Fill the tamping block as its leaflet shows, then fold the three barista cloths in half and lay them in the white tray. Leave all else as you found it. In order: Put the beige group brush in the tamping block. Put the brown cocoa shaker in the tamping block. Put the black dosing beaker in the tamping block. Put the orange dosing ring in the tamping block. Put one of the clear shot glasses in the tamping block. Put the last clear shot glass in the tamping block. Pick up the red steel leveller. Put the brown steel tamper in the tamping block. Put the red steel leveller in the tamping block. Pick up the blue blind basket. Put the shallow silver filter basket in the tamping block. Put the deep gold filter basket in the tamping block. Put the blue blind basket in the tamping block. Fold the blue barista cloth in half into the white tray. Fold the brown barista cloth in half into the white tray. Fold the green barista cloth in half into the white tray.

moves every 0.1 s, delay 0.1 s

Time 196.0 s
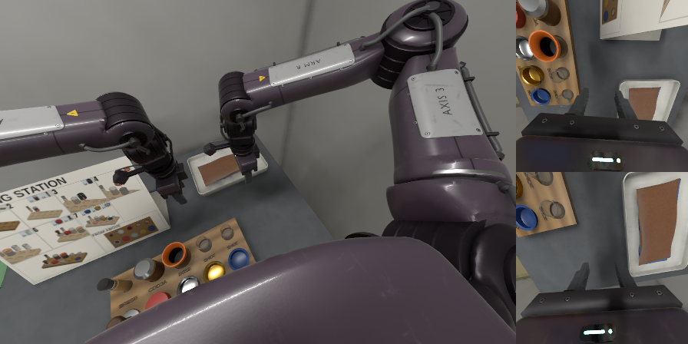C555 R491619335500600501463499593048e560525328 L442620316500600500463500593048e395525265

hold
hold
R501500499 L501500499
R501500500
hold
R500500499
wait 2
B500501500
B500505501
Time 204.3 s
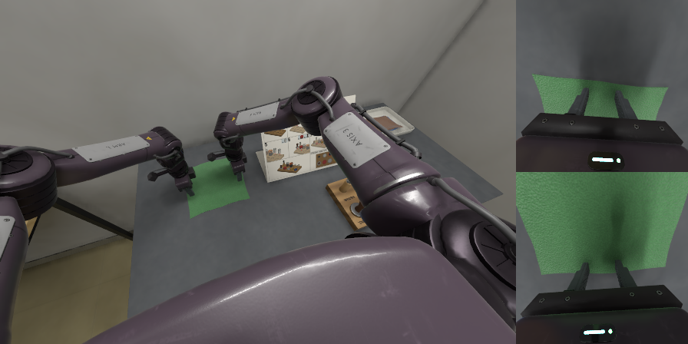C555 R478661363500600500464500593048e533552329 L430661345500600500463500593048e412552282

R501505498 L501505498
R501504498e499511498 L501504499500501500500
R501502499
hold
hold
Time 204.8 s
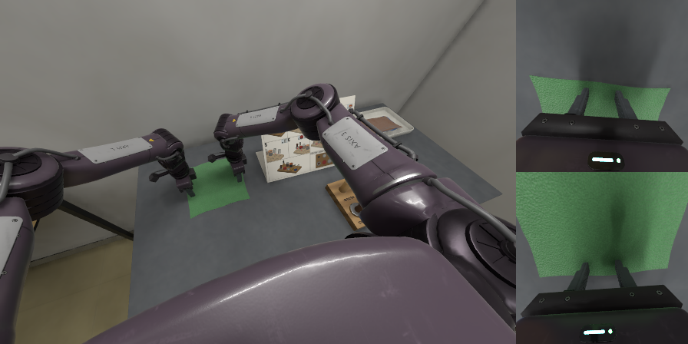C554 R478663364500600500464500593048e533555330 L429663345500600500464500593048e413553284

R501502499500500500492 L500503499500500500492
hold
hold
hold
hold
hold
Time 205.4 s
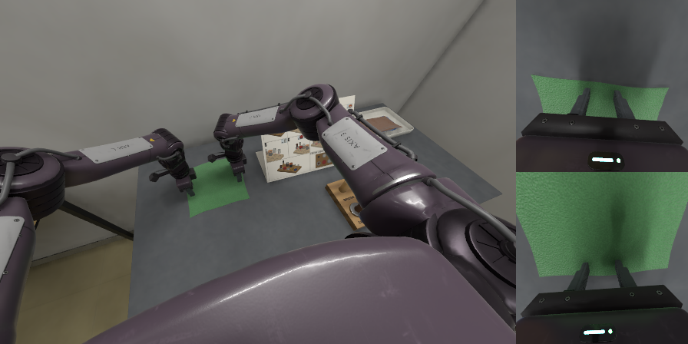C554 R478663364500600500464500593048e533555330 L429663345500600500464500593041e413553284

hold
hold
R501502499500500500492 L501503498500500500492
hold
hold
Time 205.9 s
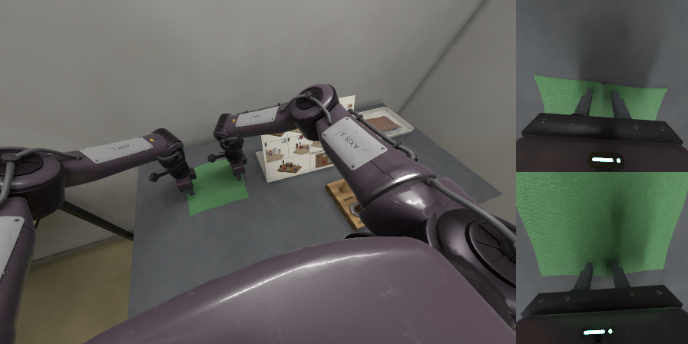C554 R478663364500600500464500593033e533555330 L429663345499600500464500593033e413553284

hold
R501502499500500500492 L500503499500500499492
hold
hold
hold
R501502499500500500493 L500503498500500500493
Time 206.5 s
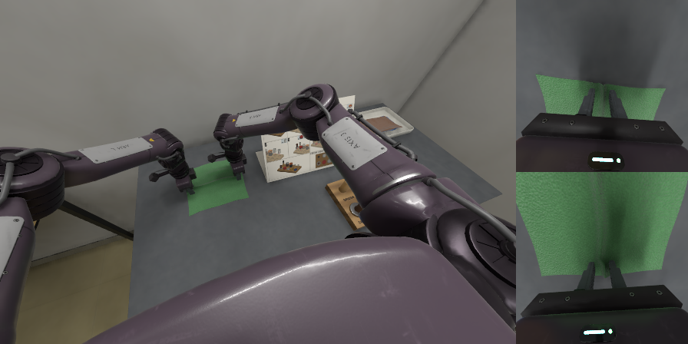C554 R478663364500600500464500593026e533555330 L429663345500600500464500593026e413553284

hold
hold
hold
R501502499500500500492 L500503498500500500492
hold
hold
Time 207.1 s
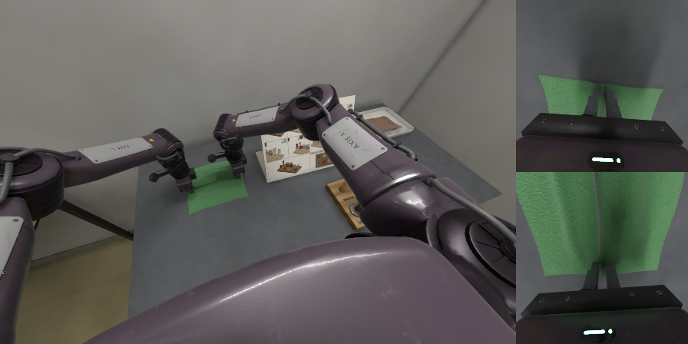C554 R478663364500600500464500593012e533555330 L429663345500600500464500593012e413553284

hold
R501502499500500500495 L500503498500500500495
hold
R501502499500500500497 L500503498499500500497
hold
hold
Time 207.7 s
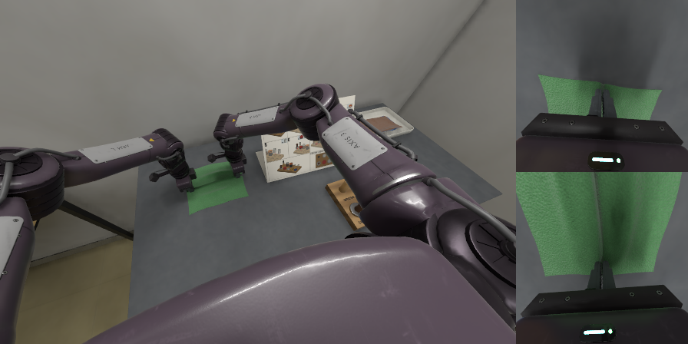C554 R478663364500600500464500593002e533555330 L429663345500600500464500593002e413553284

hold
L500503498500500499497
hold
hold
R502497498 L500498497
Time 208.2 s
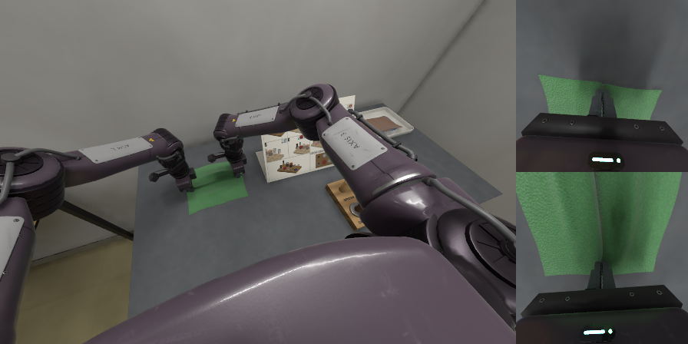C554 R478663364500600500464500593002e533555330 L429663345500600500464500593002e413553284

R501492498 L500492497
R501485498 L500484498
R501479497 L500479497
R501476497 L500477496
R500476497 L499476497
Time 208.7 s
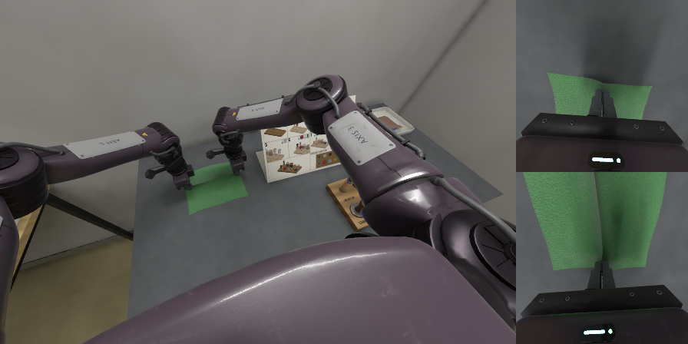C555 R478655363500600500464500593002e536549330 L430655344500600500464500593002e410547281

R500476498 L499476498
R500477498 L499476498
R500476498 L499476497
R500476498 L499476497
R501476497 L500476497
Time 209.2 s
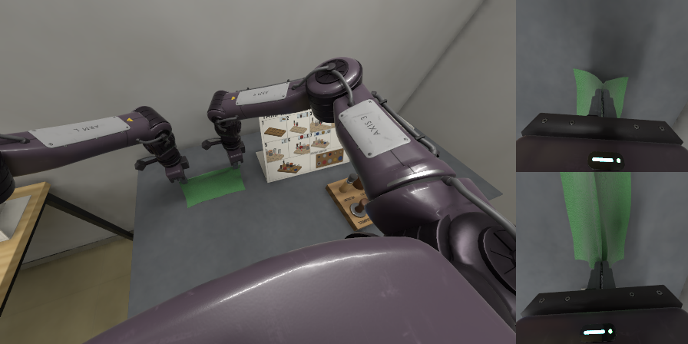C555 R478642362500600500464500593002e539542330 L429642343500600500464500593002e407539279

R500476497e499486498 L500476497
R501477496 L500477496
R501477496 L500477495
R502477494501500500500 L501477493501500501500
R503477491503500501500 L503477492503500501500
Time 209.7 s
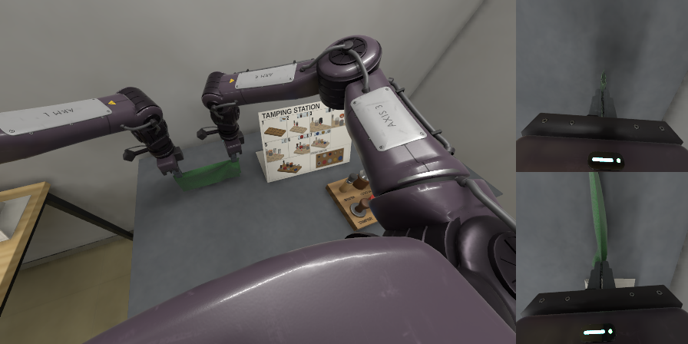C555 R478628360500600501464499593002e542534330 L429629342500600501464499593002e404532275

R504477488505500502500 L504477488505500502500
R506476486507500503500 L505476485507500503500
R507476484509500503500 L506476484508500504500
R507477483509500503500 L507477483509500504500
R507478482508500503500e517485495 L507478482509500503500
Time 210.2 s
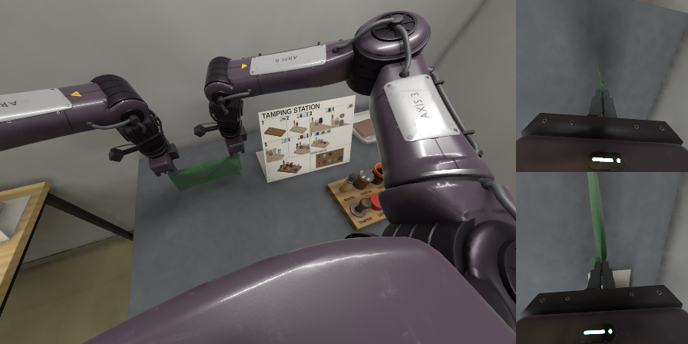C555 R480616353494599515464484592002e554527329 L432616334494599515464484592002e396524265

R507479482508500503500e514480493 L506478481508500503500
R507479482509500503500e512478491 L506478481508500503500
R507478482509500503500e512482491 L507479482508500504500
R507478482508500503500e511486492 L507479482508500504500
R507479484507500503500e509484491 L506479483508500503500e498487486
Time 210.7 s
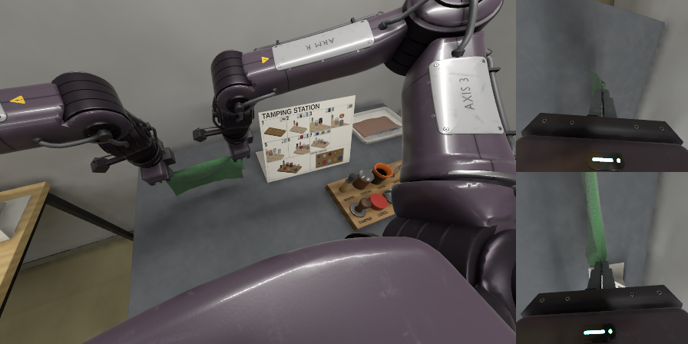C555 R484604343488595530466467588002e563516324 L435604325488595530466468588002e392518256

R506482486507500502500e505481489 L506482486507500502500e501484487
R505486488506500502500e503485491 L505486488505500502500e502487491
R503490491504500501500 L503490491504499502500
R503493494502500501500 L502493494
R502496497 L501496497501500501500
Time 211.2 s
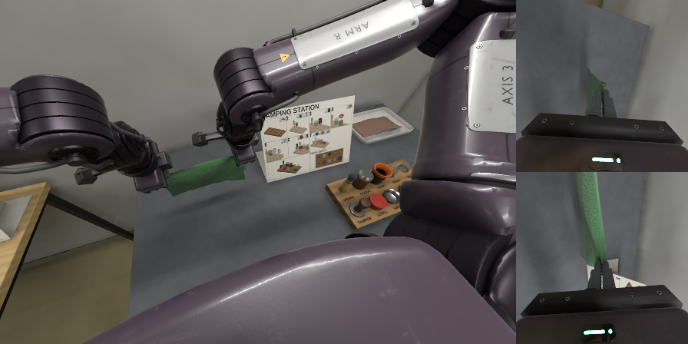C554 R486597338485591539467458585002e565510320 L437597319485591539466458585002e392512251

hold
hold
hold
hold
hold
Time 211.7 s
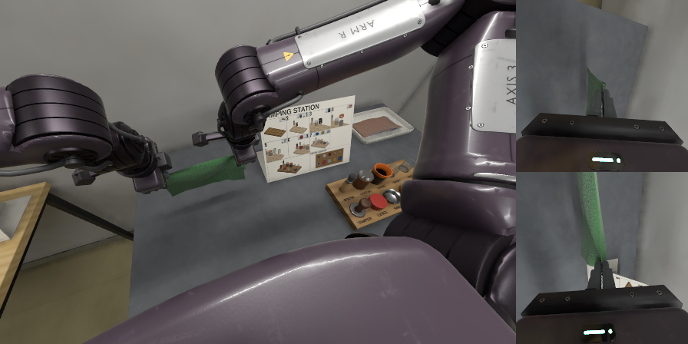C554 R486597338485591539467458585002e566510320 L438597319485591539467458584002e392512250

R500500498
hold
hold
R501499499501500500500
hold
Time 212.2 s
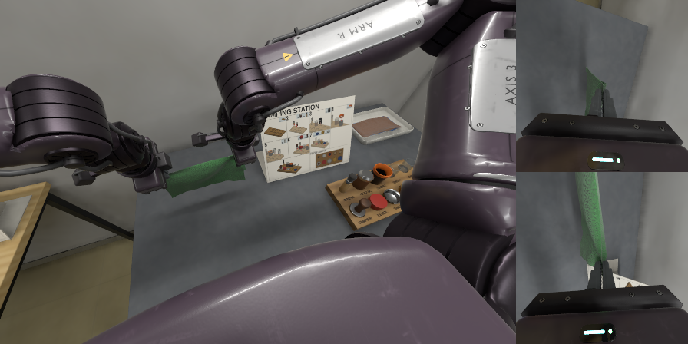C554 R486597338485591539467458585002e565510320 L438597319485591539467458585002e392512250

hold
hold
hold
hold
B500498500
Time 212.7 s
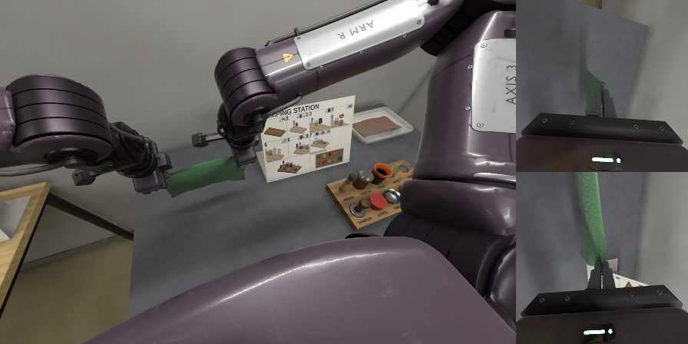C554 R486597338485591539467458584002e565509320 L438597319485591539467458585002e392512251

B500495499
B501490499
B501484498
B502479498
B502474497
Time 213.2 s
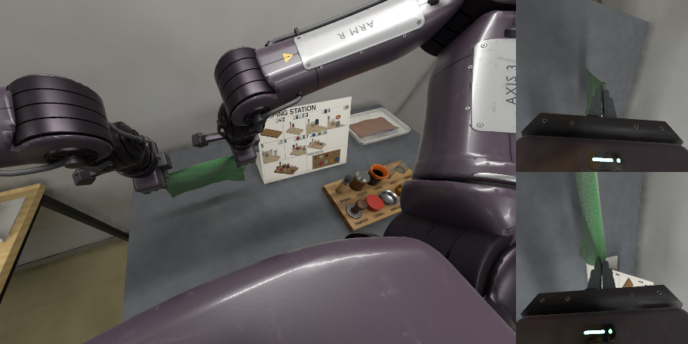C554 R487597338485591540467458584002e566510320 L438597319485591539467458584002e393512251

B502469497
B502465497
B503461496
B503457495
B503453495
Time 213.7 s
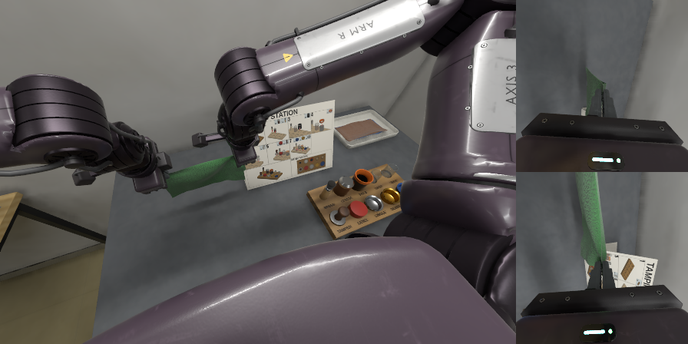C554 R486597338485591540467458584002e566509320 L438597319485591539467458584002e392512251

B504449495
B504446494
B504443494
B504440494
B504438493
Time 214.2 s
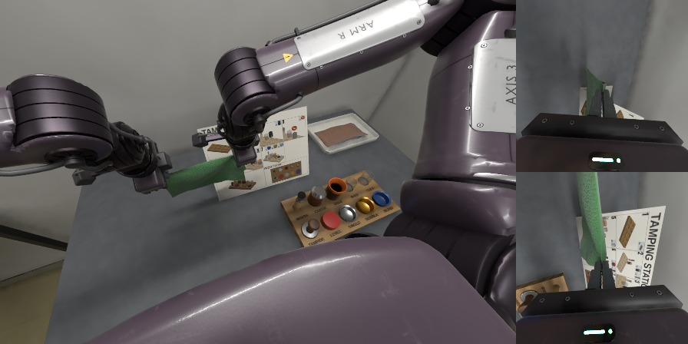C554 R486597338485591539467458584002e566509320 L438597319485591539467458585002e392512251

B504437493
B504435493
B505434493
B505434493
B505433493
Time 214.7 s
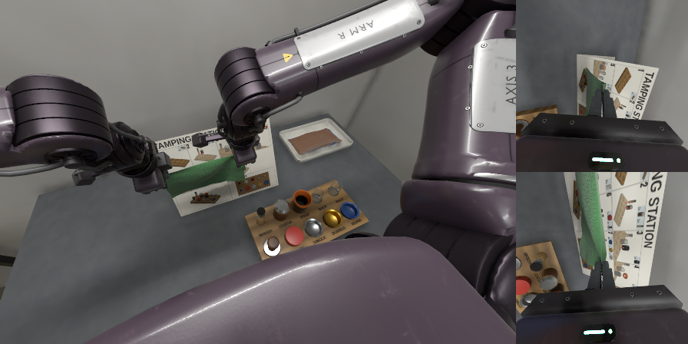C554 R486597338485591539467458584002e565509320 L438597319485591539467458584002e392512251

B504433493
B504434493
B504435493
B505436494
B505438494
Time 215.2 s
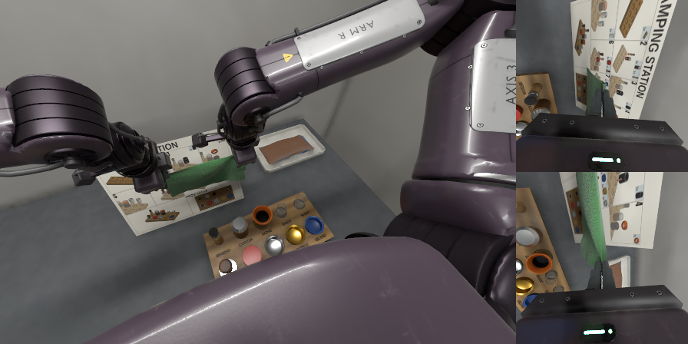C554 R486597338485591540467458584002e565509320 L437597319485591539467458584002e392512251

B504441494
B503443494
B504446494
B504449494
B503452495
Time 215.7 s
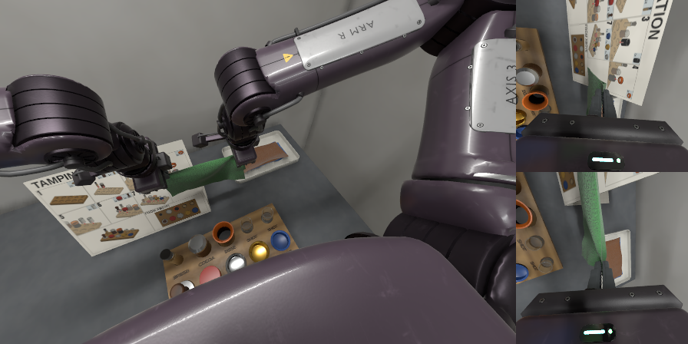C555 R486597338484591539467458584002e562509319 L437597319485591539467458584002e389512249

B503456496
B503460496
B502465496
B502469496
B502474497
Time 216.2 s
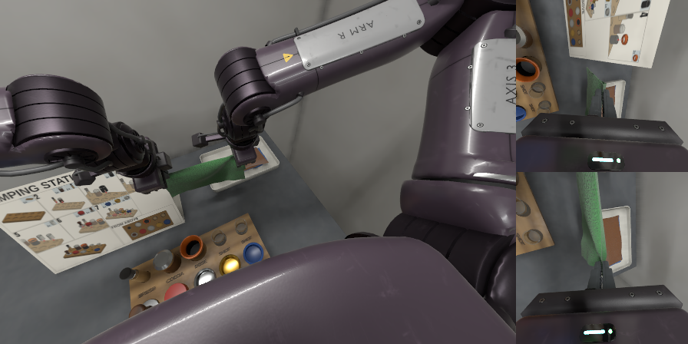C555 R486597338484591539467458584002e563509319 L437597319485591539467458584002e390512250

B502479498
B501484499
B501488499
B500494499
hold
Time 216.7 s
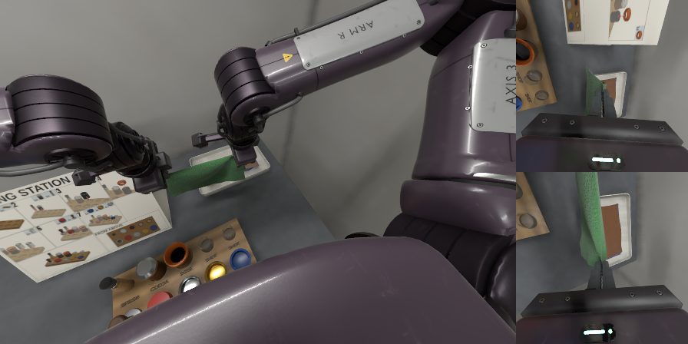C555 R486597337484591539467458584002e565509320 L437597319485591539467458584002e391512250

hold
hold
hold
hold
hold
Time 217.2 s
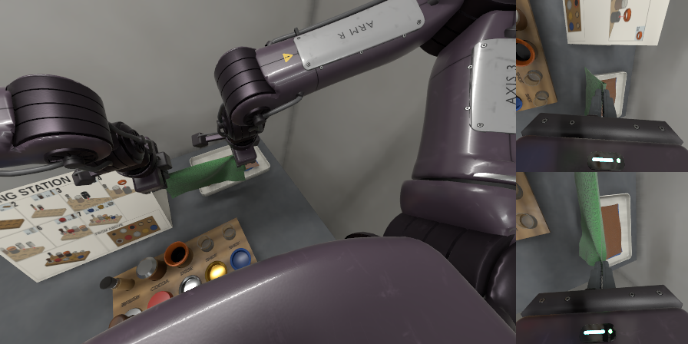C554 R486597338485591540467458584002e566509320 L438597319485591539467458584002e392512251

hold
hold
hold
hold
hold
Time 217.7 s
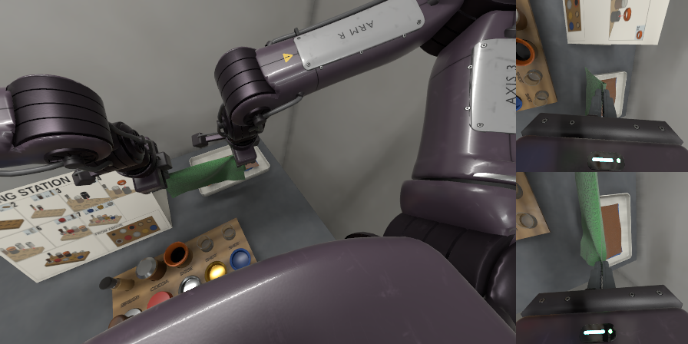C554 R486597338485591540467458584002e566509320 L438597319485591539467458584002e392512251

hold
hold
hold
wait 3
R500501504 L500501504
R500503510 L500503509
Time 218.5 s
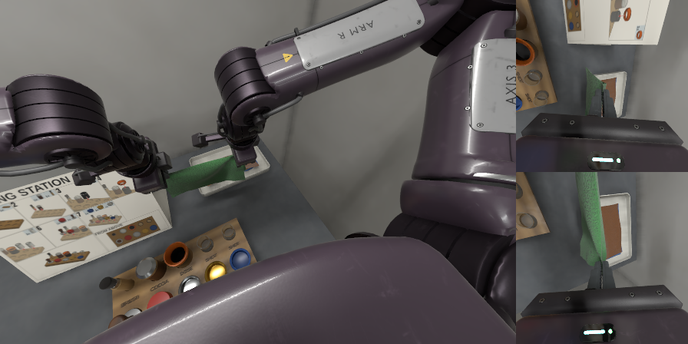C554 R486597338485591540467458584002e565510320 L437597319485591539467458584002e392512251

R500505516501499500500 L500504515501499501500
R500505521 L500505519
R500507525501499501500 L500507523501499500500
R499508528501499501500 L500508526502499500500
R499508531502499501500e500508504 L499509528502499501500
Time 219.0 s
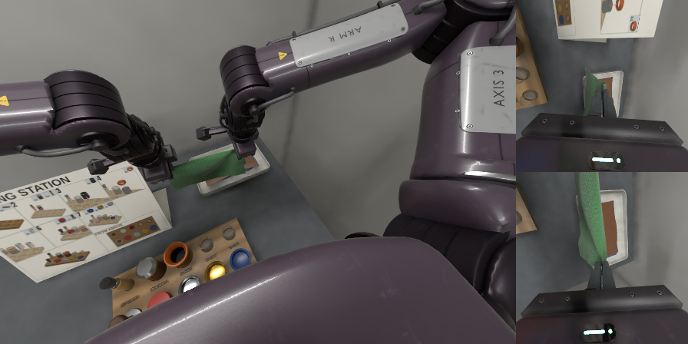C555 R485601351484590540466457583002e566514323 L437601332484590540465457583002e396514259

R498509531502499501500e498507504 L499509528501499501500
R499508531502499501500 L500508528501498500500
R499508531502498501500 L499508528502498501500
R499509531 L499508529
R498509531501499500500 L499508529502499501500
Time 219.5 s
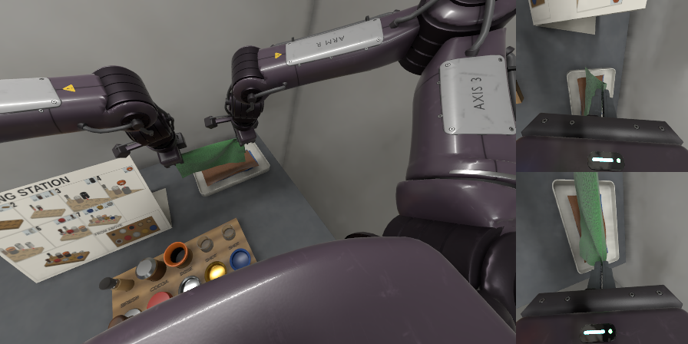C555 R484606367481589542464454581002e566519325 L437606347481589541464455582002e403518268

R498508531502499500500 L499509528
R498508530502499501500e491508505 L499509528502499500500
R498508530502498501500e490508505 L499508528502498500500
R498508530 L499508528502498501500
R498508531502499501500e490518507 L499508528502499501500
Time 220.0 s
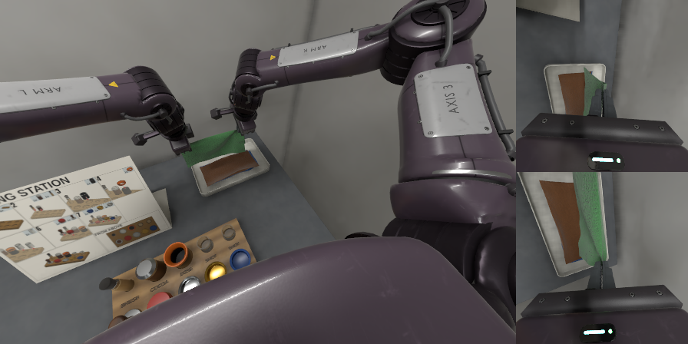C555 R483612385480588543462452579002e561524327 L436611363480588543462453579002e411524278

R498508531e490521507 L499509528502499501500
R498510528501499501500e487517506 L499510526
R498510525502498501500 L499510523502499500500
R498511519 L499511518502499500500
R498512513 L498512512501499501500
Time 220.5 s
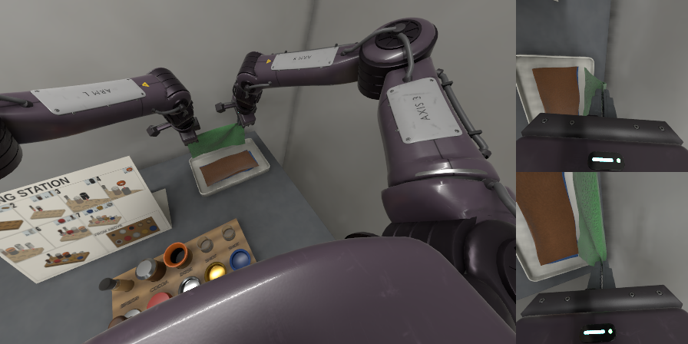C555 R482618402477587544461450577002e556532330 L435618378478587544461451578002e421532284

R499512509 L498512508
R499512506 L499513505
R499514504 L499514503
R499514503 L498514502
R499511501 L499512501
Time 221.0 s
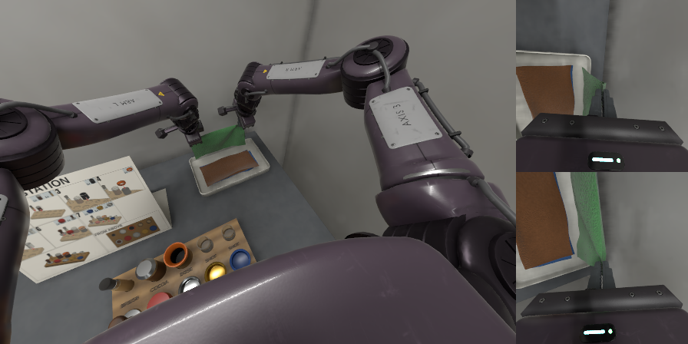C555 R481626407477587544461450577002e552538331 L435625383477587544461450577002e425538287

R499507500 L499508500
R500503498
R500500498 L499500498
hold
hold
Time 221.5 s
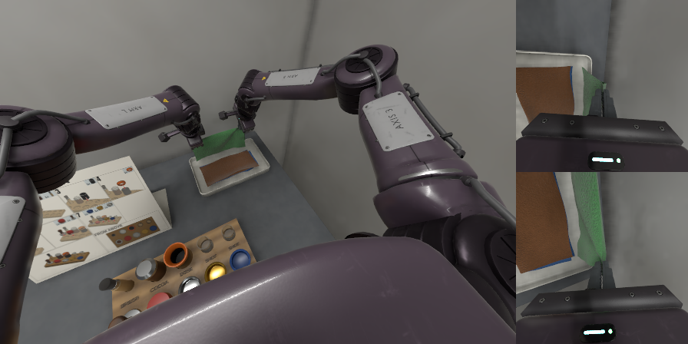C555 R481629407477587545461450577002e551539331 L435629384477587544461450577002e426540288

hold
hold
L499499497
R499498498
hold
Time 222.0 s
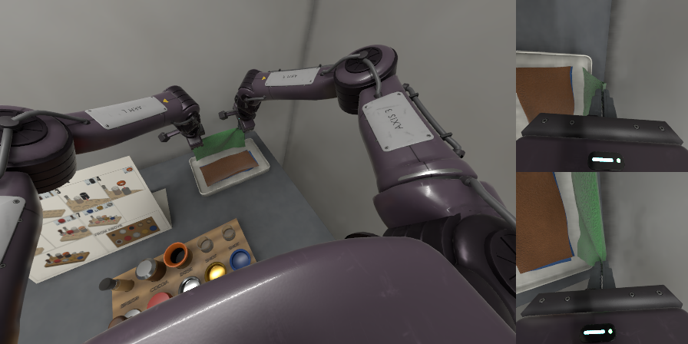C555 R481629407477587545461450577002e551539331 L435629384477587544461450577002e425540287

hold
hold
hold
R502503497 L500503496
R503507494 L502506494
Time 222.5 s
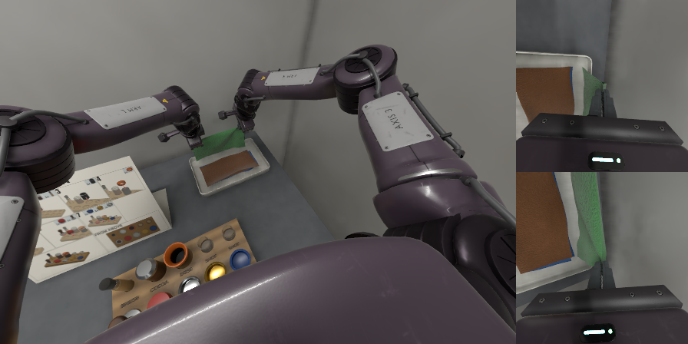C555 R481629407477587545461450577002e551539331 L435629384477587544461450577002e425540287

R503508492 L503508493
R504507492 L503507492e496511499
R505506490e505507501 L503505489e495509499
R505504488e507508501 L504504487
R506503486 L505503487
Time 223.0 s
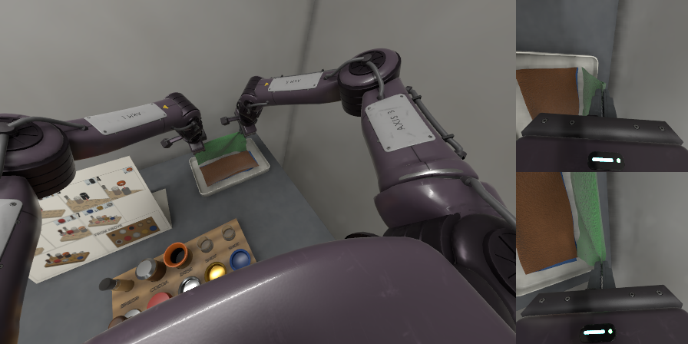C555 R483633403477587545461450577002e556541331 L437633380477587544461450577002e422542287

R506502487 L506503487
R505503488 L505503487
R505504488 L504504487
R505505488 L504506487
R506507488 L505508487
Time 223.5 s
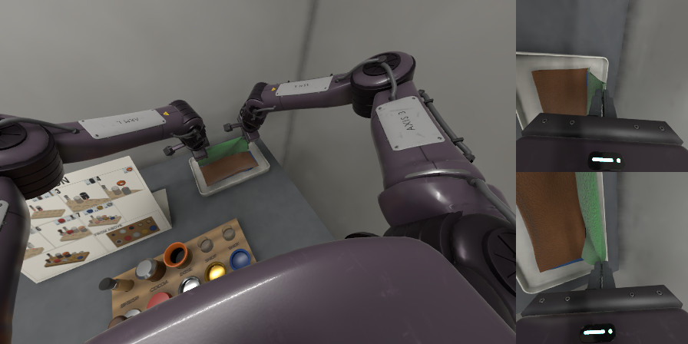C555 R486636397477586545461450577002e561542331 L440635373477587545461450577002e419542286

R506508488 L505509488
R505509488 L504509488
R505510489 L505510488
R505510488 L504510489
R505509489 L504510489
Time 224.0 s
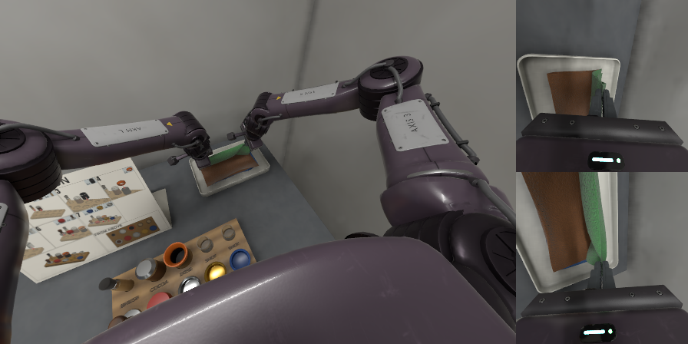C555 R489641391477587545461450577002e565544331 L443641368477587544460450577002e418544285

R505510489 L504509488
R505510488 L505510488
R505509488 L505510489
R505509489 L505509488
R505510489 L505509488
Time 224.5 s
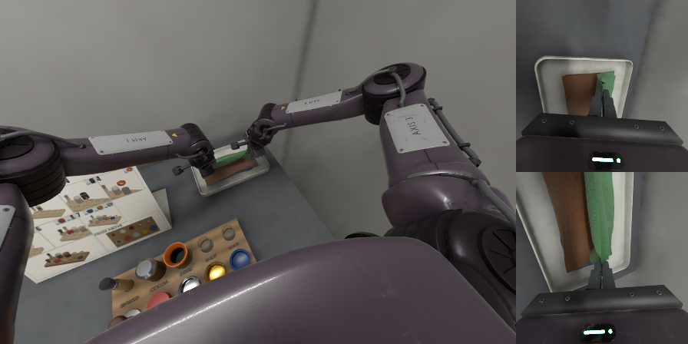C555 R492647385477586545461450577002e568546330 L446647362477587544461450577002e418546285

R505510489e499503501 L504510489
R504509489e499503501 L504510489
R504509489e504510500 L504510489
R505510488e508514499 L505510488
R506510489e507513498 L505509488
